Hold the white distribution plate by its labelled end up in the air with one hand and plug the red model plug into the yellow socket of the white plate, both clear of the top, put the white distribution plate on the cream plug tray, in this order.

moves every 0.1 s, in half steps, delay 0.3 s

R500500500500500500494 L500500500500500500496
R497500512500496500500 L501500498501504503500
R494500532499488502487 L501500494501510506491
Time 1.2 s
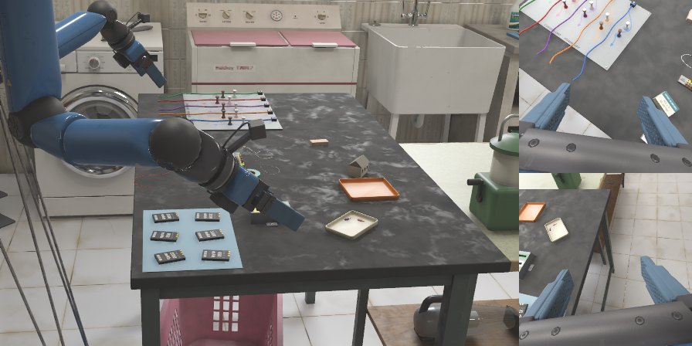C523 R516621504571561536546498411094e410595529 L432622705547578541559507420094e355594620

R492500559498478503500 L505502489503518511500
R486500583496470502494 L506504483504524517496
R482500602496464502500 L508508476506532520500
R480502608498460503494 L510512473506542525496
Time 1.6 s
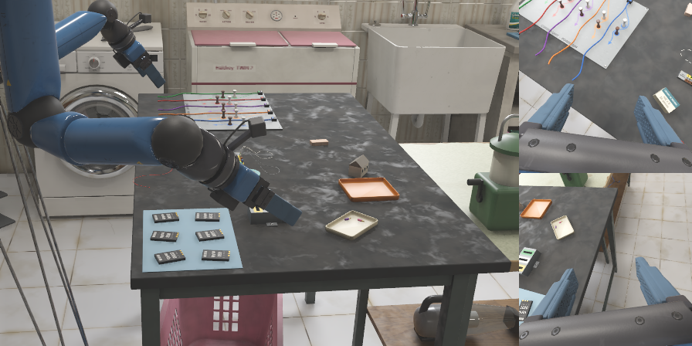C523 R515621511566562542554498416081e409595530 L433622703546580539552511415085e356594621

R481500611498458503500 L509514470505546526500
R482500609498458503493 L509516466506548525495
R480500608496458502500 L508520465504550524500
R479502607497458501494 L508522468504552524496
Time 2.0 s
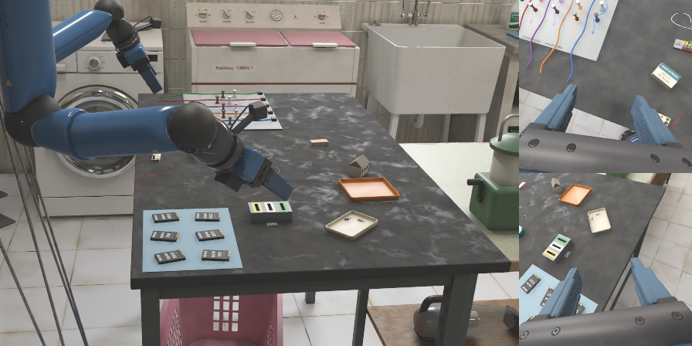C523 R510622534551565557576497436069e407595530 L435625698541586529522522405077e358594624

R477500608499458502500 L508522468502552523500
R479500607499458502493 L507524466502552523495
R480500608499456502500 L506526468502552520500
R479500607499458502494 L504526467500554519496
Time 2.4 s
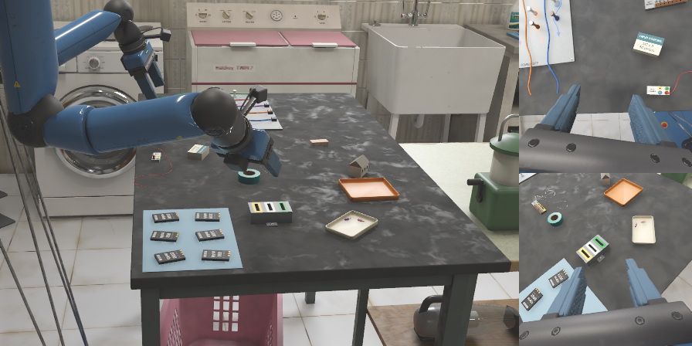C523 R506622558529567568593497463056e410595530 L437630690534593517480525405068e360595627

R480500605499458502500 L504528467500554519500
R481500603499458502494 L504528467499554516496
R480498605499458502500 L503530469498554515500
R480498605499458502493 L503532469498554515495
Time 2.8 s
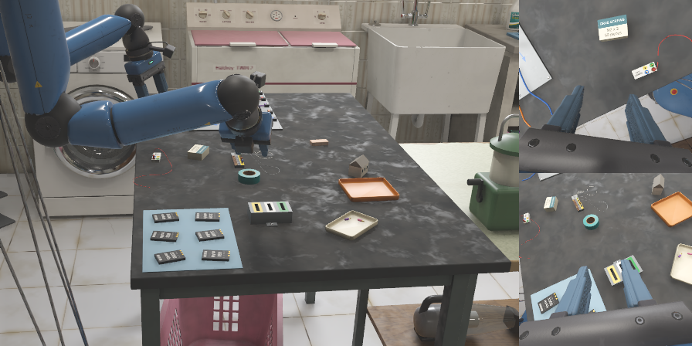C523 R501622582506568573600498494043e419594531 L438636683524597506440520423059e363595629

R479500602499458502500 L502530471496552514500
R480500601500458500494 L500528474494550513496
R480498601500458500500 L500526477494544510500
R481498599499460502500 L501524479495538508500
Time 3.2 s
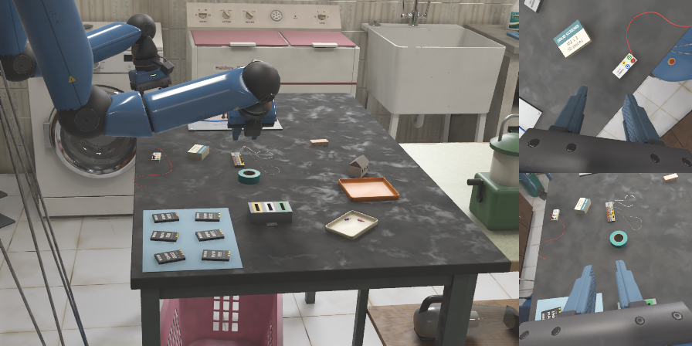C523 R496623605481569569596499527030e432591538 L439643676513599496412510454050e367594631

R485498589499464502500 L499520483496532507500
R487498574500468500500 L498516487495524504500
R490498555500476500500 L501510491496518502500
R492498535500486500500 L500506493499512502500
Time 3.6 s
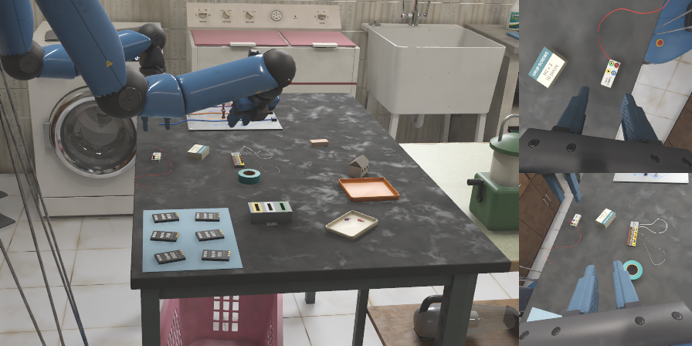C523 R491623627461570560584500555024e445584552 L439648671504599490401502483046e370594633

R496498518501492498500 L500502496499506502500
L499500497
L498500499500500500500
hold
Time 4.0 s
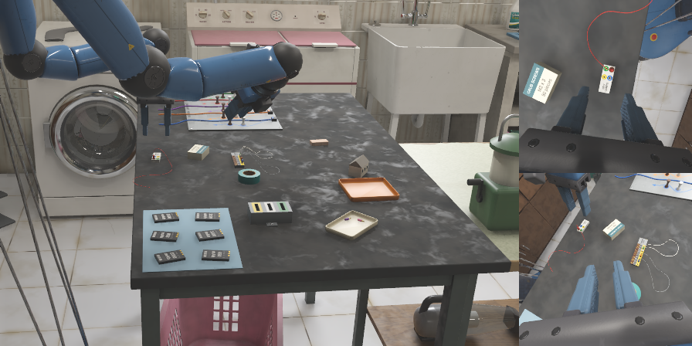C523 R490623636453570554576500566024e451579559 L439650670501599488400500493046e371594634

L500500500500500500486
L501508503
L501522503500502500500
L500534504
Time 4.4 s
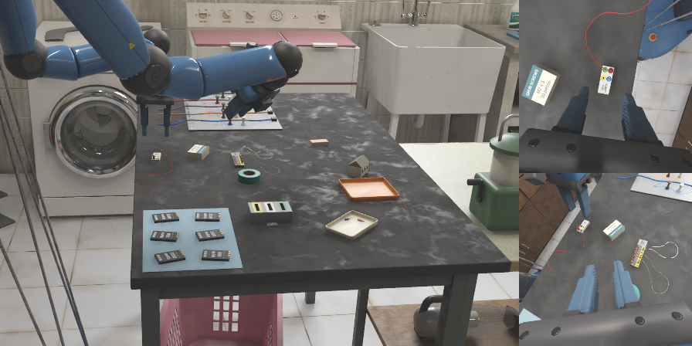C523 R490623636453570554575500566024e451579559 L439650669501599488400500493046e371594634

L498542503
L499542502501500498500
L500534500
L500528500
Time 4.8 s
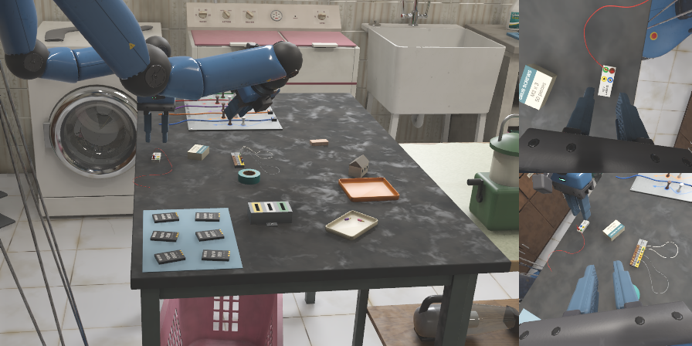C523 R490623636453570554576500565024e451579559 L439658670500599487400500494032e372594634

L500522500
L500512500
hold
hold
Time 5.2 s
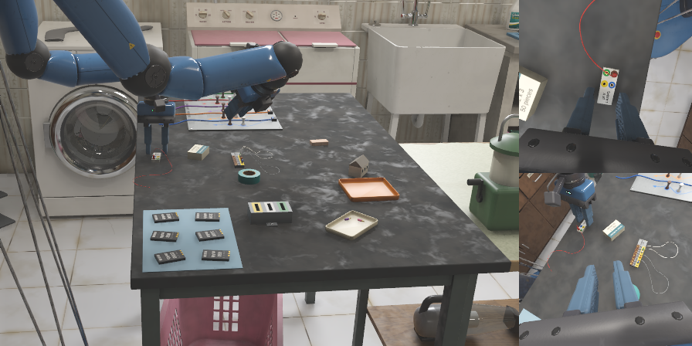C523 R490623636453570554576500565024e451579559 L439664670501599488400500494032e372594634

L500500500502500501468
hold
L500498500
hold
hold
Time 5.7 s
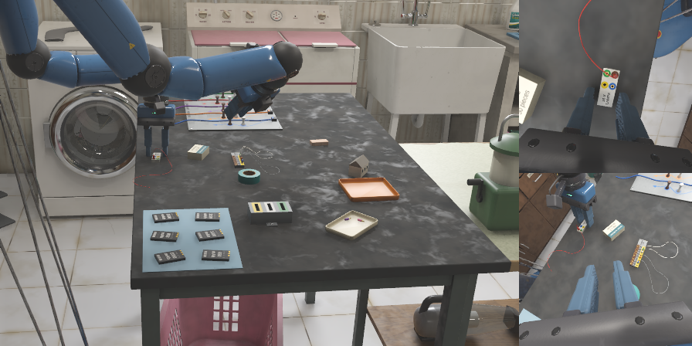C523 R490623636453570554576500566024e451579559 L439665670501599489400500494032e372594634

hold
hold
hold
L500484500
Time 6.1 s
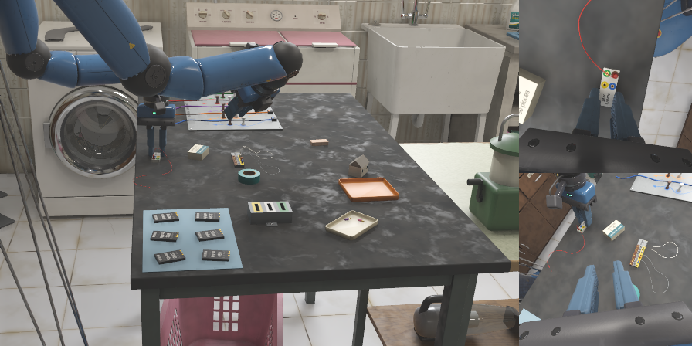C523 R490623636453570554576500566024e451579559 L439665670501599489400500494019e372594634

L500464500498500499500
L506446499492496497500
R497498501 L513436498489490495500
R493498507 L521448497483484494500
R488500516 L525468497476480492500
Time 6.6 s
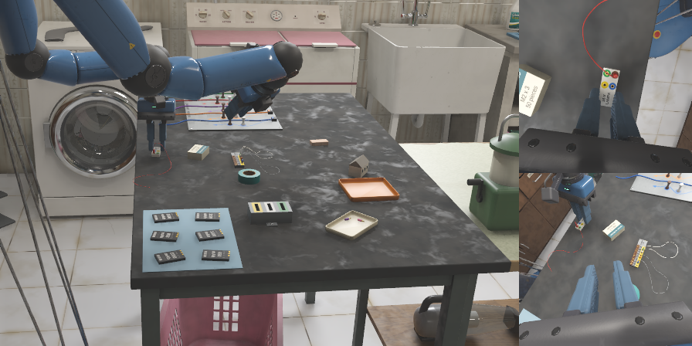C523 R490623636453570554576500565024e451579559 L440656670503599485400502492019e372594634

R480498525 L528476496475478491500
R473498533 L530478497477478491500
R468496537 L530476497477478491500
R464494539 L525476497476478490500
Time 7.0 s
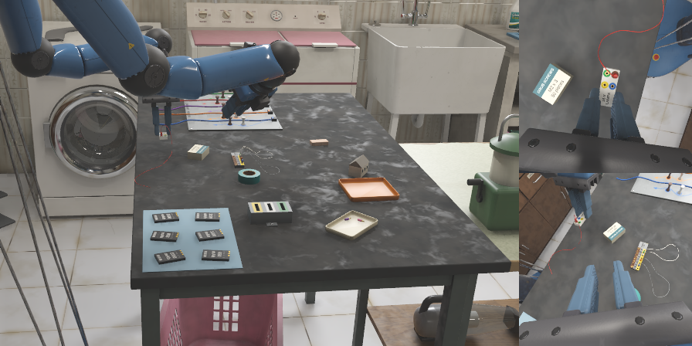C523 R487622639453570554576500566024e450579560 L445649670511595472403504478019e375593638

R465494542 L527476498476478490500
R464496543 L527476498477478491500
R464496543 L530476497477478491500
R463496541 L529474499476478490500
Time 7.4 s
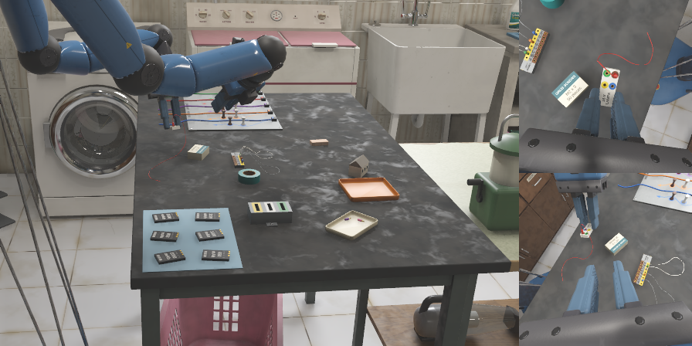C523 R479622648453570554576500566024e446579563 L451644669524588458408506461019e377592641

R467496538 L529476499477480491500
R470496533 L526478500479480492500
R476496527 L522480499481482493500
R479498522 L517484499485486493500
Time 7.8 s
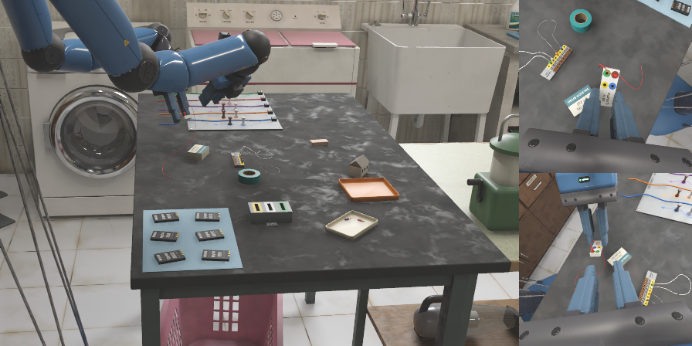C523 R471621657453570554576500566024e444579567 L458638669537577449416504445019e378591644

R486498515 L513488498489490495500
R492498509 L508492498493494496500
R497498505 L504496500
L500498500
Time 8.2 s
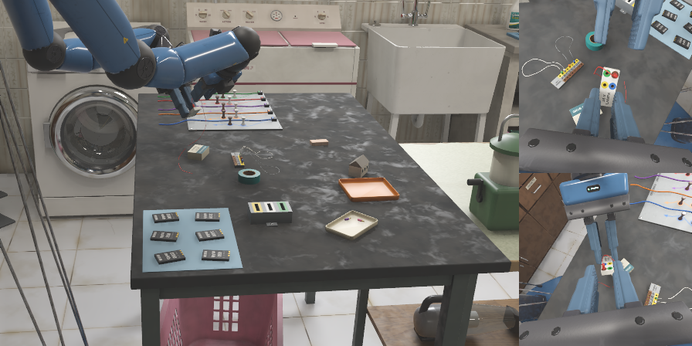C523 R467621662453570554576500566024e442578570 L462635669547569444423500436019e378591645

hold
R498500499
hold
hold
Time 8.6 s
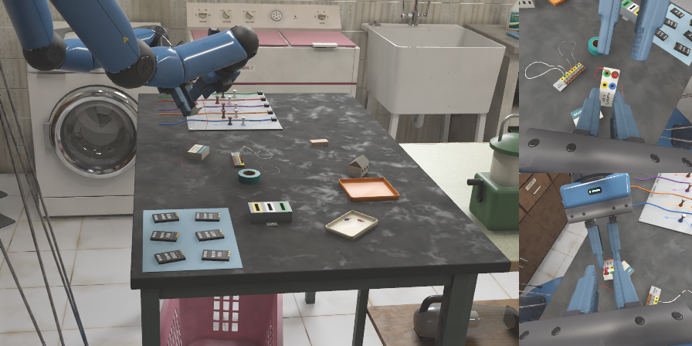C523 R466620663453570554576500566024e442578570 L462634669548568444424500435019e378591645

R493510507498502499490
R486520515
R484520514
R488516511
R493508507
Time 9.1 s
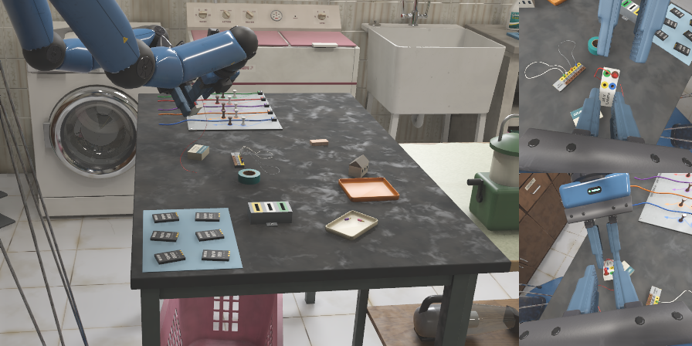C523 R465622664454570554576500565022e441578571 L462634669548568444424500435019e378591645

hold
hold
R501500498500500500486
hold
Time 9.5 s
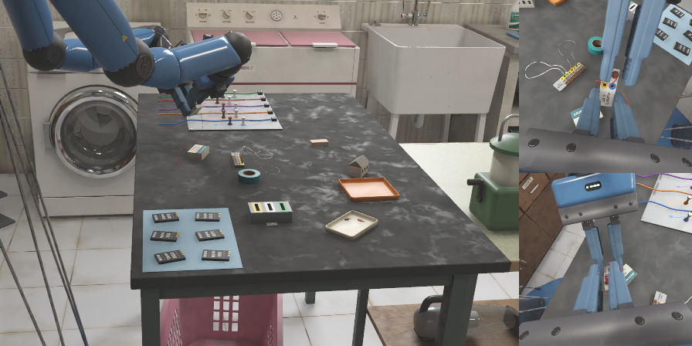C523 R463625666454570554576500565014e441578572 L462634669548568444424500435019e378591645

hold
hold
hold
hold
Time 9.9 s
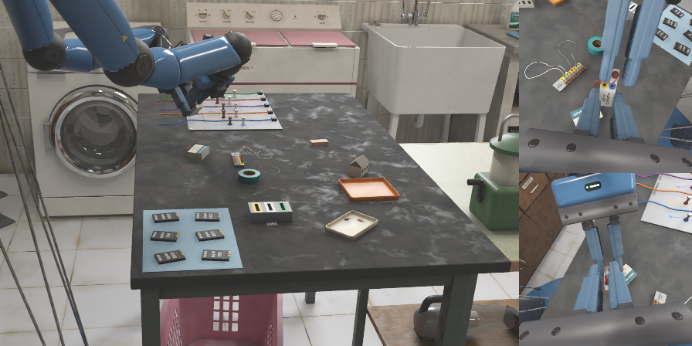C523 R463625666454570554576500565014e441578572 L462634669548568444424500435019e378591645

hold
hold
R498496503
R494492506
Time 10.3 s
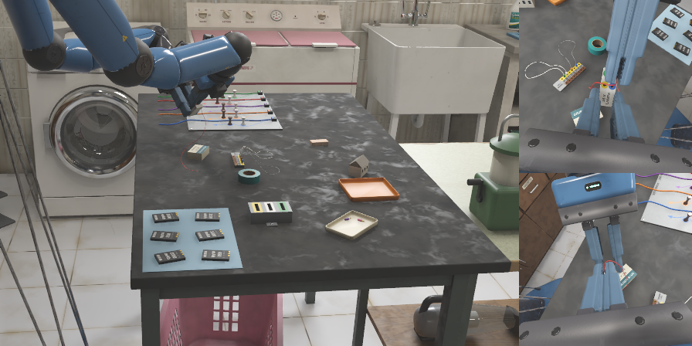C523 R463625666454570554576500565003e441578572 L462634669548568444424500435019e378591645

R493488507
R492488509
R494492513
R496500514
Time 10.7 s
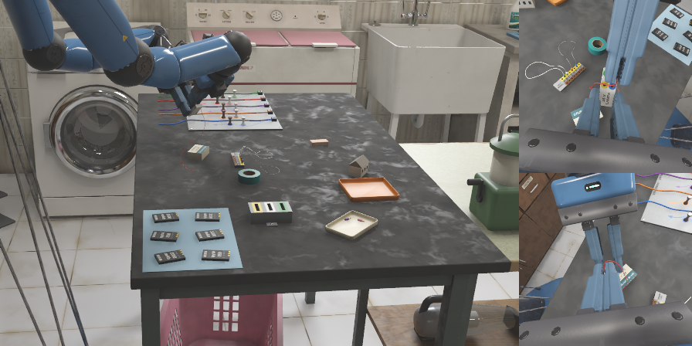C523 R463624666454571554576500565003e440578572 L462634669548567444424500435019e378591645

R498508518
R501512517
R503510507
R504508498
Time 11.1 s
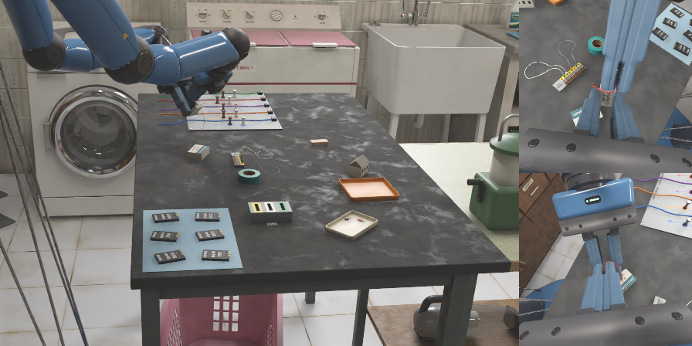C523 R462623669454570554576500565003e441576574 L462634669548568444424500435019e378591645

hold
R501500498
R500500500
hold
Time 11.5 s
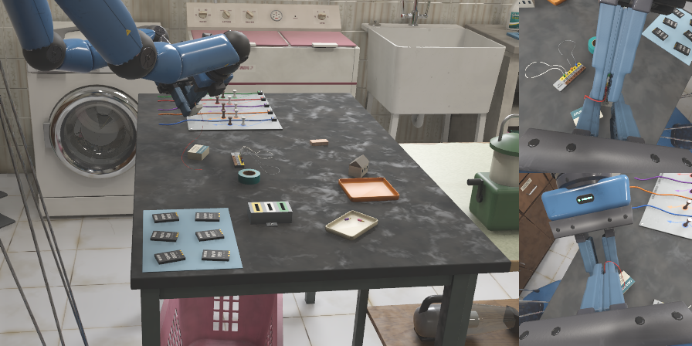C523 R462626671454570554576500565003e442575575 L462634669548568444424500435019e378591645

hold
hold
R499500497
R500502496
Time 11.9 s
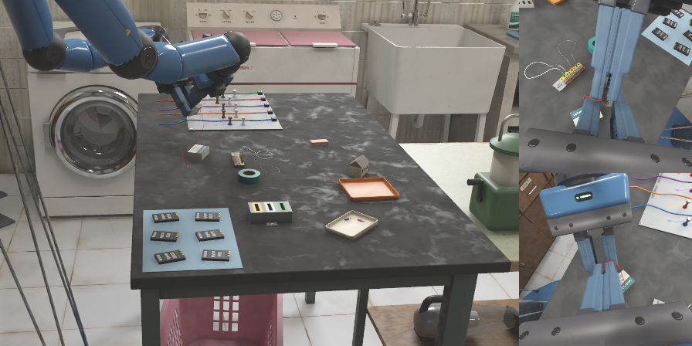C523 R462626671454570554576500565003e442575575 L462634669548568444424500435019e378591645

R502504497
R502506497
R503508495
R503506495
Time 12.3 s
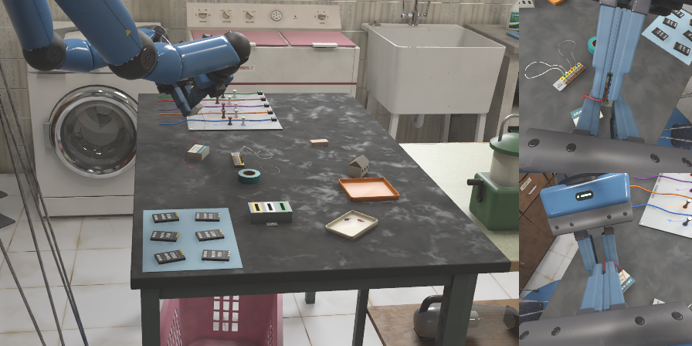C523 R462626670454570554576500565003e442575575 L462634669548568444424500435019e378591645

hold
hold
R503506495
R504510493
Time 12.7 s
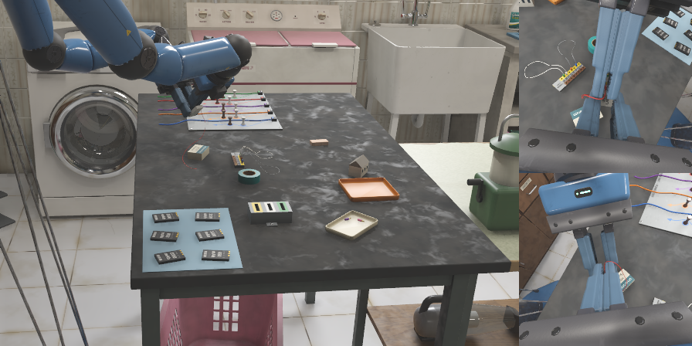C523 R463627670454570554576500565003e442575575 L463635669548568444424500435019e378591645

R504510493
R504510493
L498494503498500499500
R502504497
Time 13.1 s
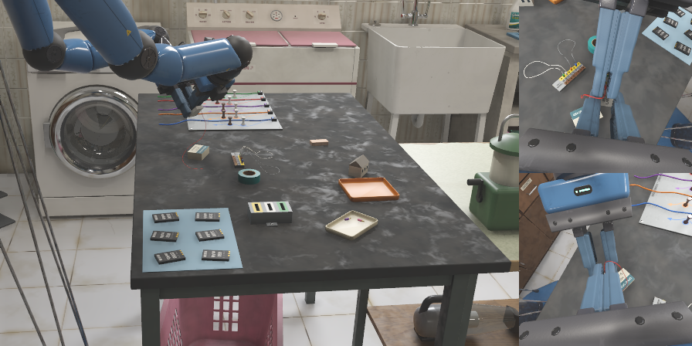C523 R463628670453570555576500565003e442575575 L463635669548568445424500435019e378591645

R501500498
R499498502
R497498501
R497496501
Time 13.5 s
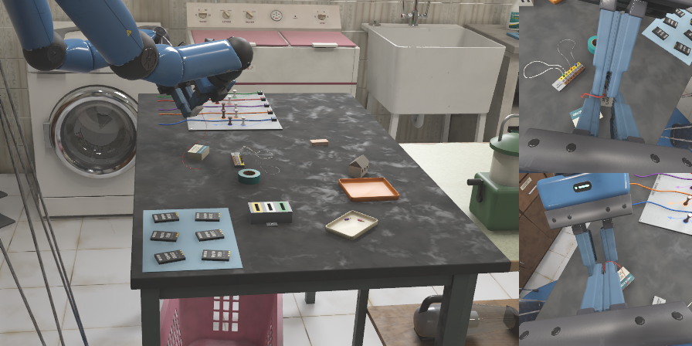C523 R464628669454570554576500565003e442575575 L463635669548568444424500435019e378591645

hold
hold
hold
hold
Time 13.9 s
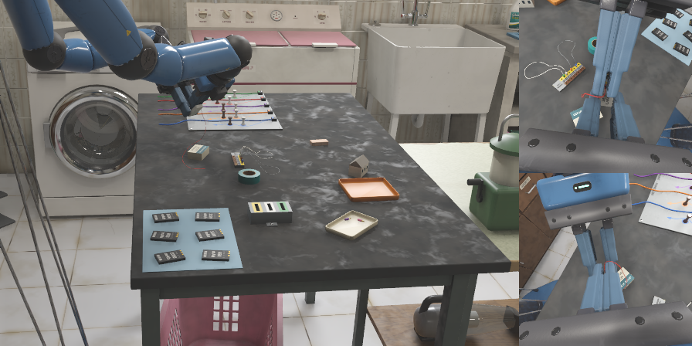C523 R463627670454570554576500565003e442575575 L462634669548568444424500435019e378591645

R500500500500500500510
hold
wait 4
R501496498
R506486490
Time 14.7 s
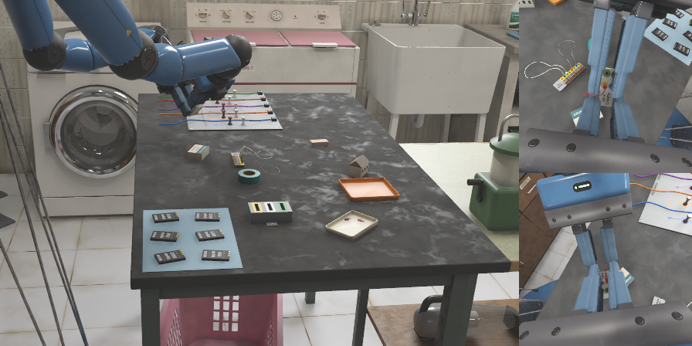C523 R463628670454570554576500565013e442575575 L462634669548568444424500435019e378591645

R515476479
R528468466
R538468453
R546486437
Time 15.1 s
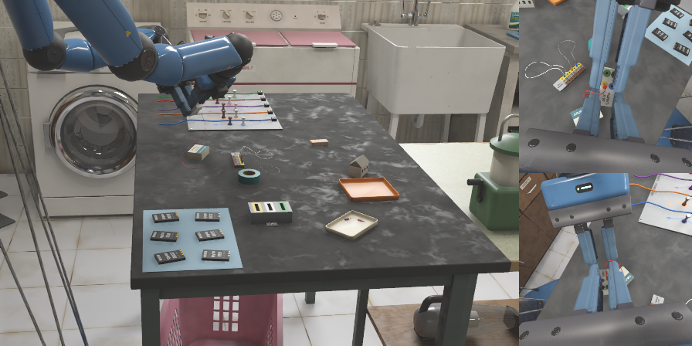C523 R465625667454570554576500565013e442576573 L462634669548568444424500435019e378591645

R555504423
R559512419
R558514421
R551514433501500503500
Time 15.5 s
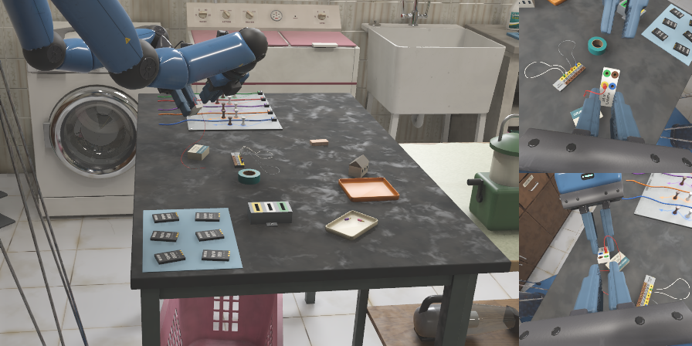C523 R477622652454570554576499565013e445579566 L462634669548568444424500435019e378591645

R541512445
R529508461
R516504477
R506502490498498499500
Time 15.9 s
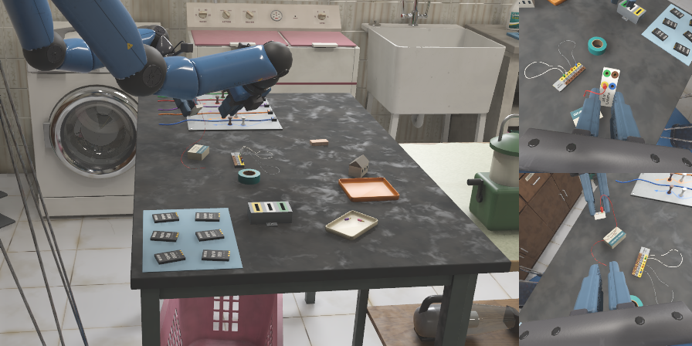C523 R488625638453569555576500565013e450579560 L463634669548568444424500435019e378591645

R502500497
R500500500500500500500
hold
hold
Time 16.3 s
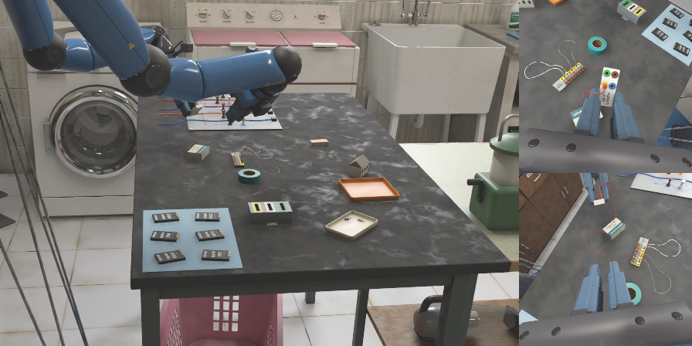C523 R489625636453570554576500565013e451578559 L462634669548568444424500435019e378591645

B498497501
B495491504
B491485507
B487480509
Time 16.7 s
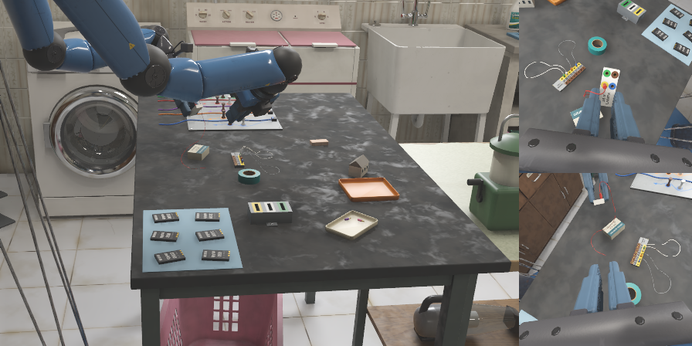C523 R489625636453570554576500565013e451579559 L462634669548568444424500435019e378591644

R498496492 B484474512
B481469514
B478464516
B476461518
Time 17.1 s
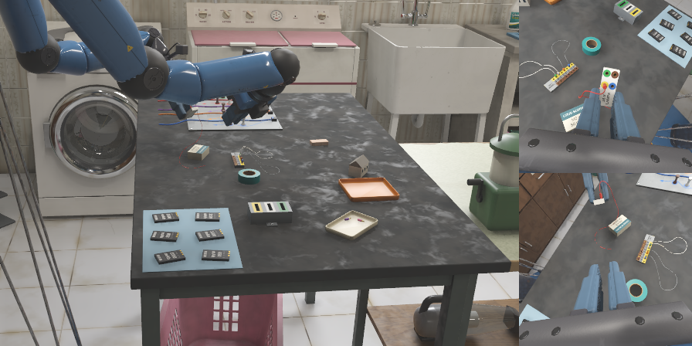C523 R486625629452570553574500567013e450579551 L458634662549568445426500433019e375591634

B475458519
B474456519
B473455520
B472454521
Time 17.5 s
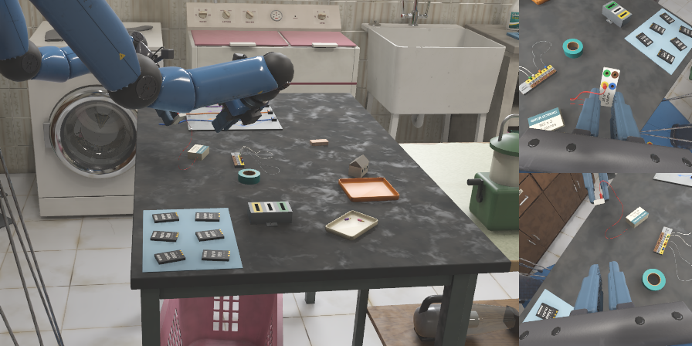C523 R481625615449570550570500571013e449579535 L452634646552568448430500429019e370591615

B473455521
B473456520
B474458519
B476461518
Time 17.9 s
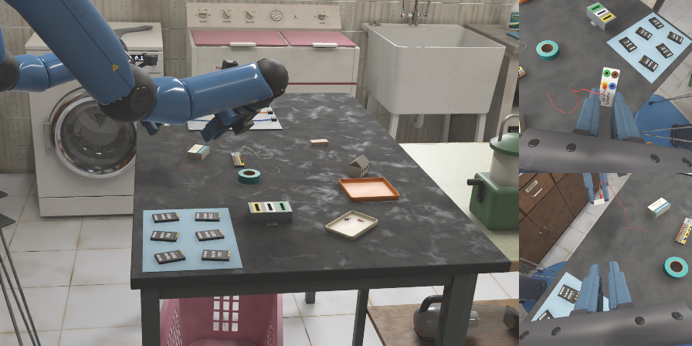C523 R476625598446570547566500576013e449579517 L445634627556568452434500425019e365591591

B479464516
B481469514
B484473512
B487479510
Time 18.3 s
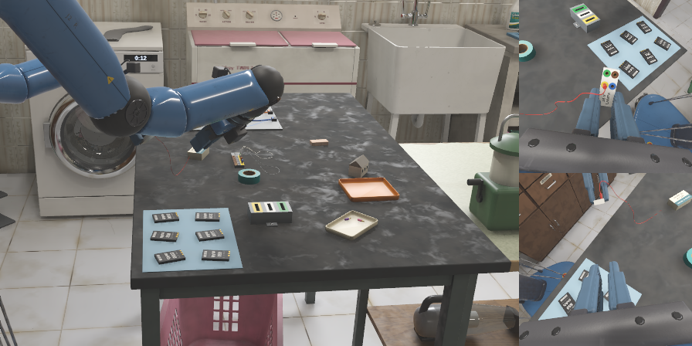C523 R473625582443570544561500579013e450579501 L439634609558568455439500421019e362591570

B490485507
B494491504
B498495502
B500495504
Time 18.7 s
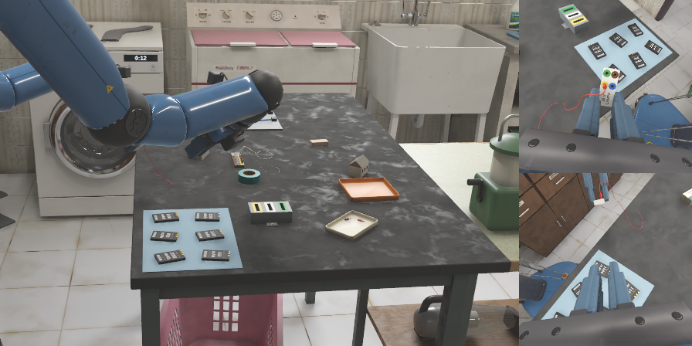C523 R471625575442569542559500581013e451579492 L437634601560568457441500419019e361591559

B500489509
B501481516
B501472522
B502465527
